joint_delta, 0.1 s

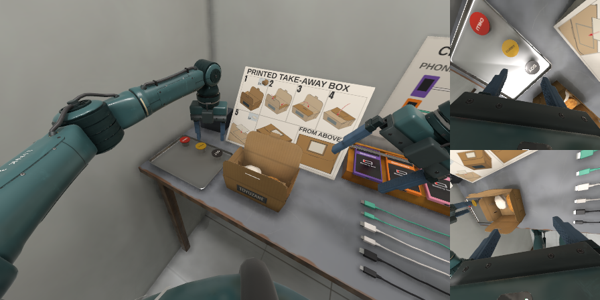R joints 79 72 -59 121 -75 82 -106, 401 -226 203, 19 43 -88, -35 -81 -47, 110. L joints 86 16 -78 54 81 -97 41, 601 131 101, -1 1 -100, 7 -100 -1, 70. Torso joints 323. Base. Head 8 40. Camera 113 12 460, 76 11 -64, 14 -99 0

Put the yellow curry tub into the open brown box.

L485480496383489528384500 B500500500 E501500
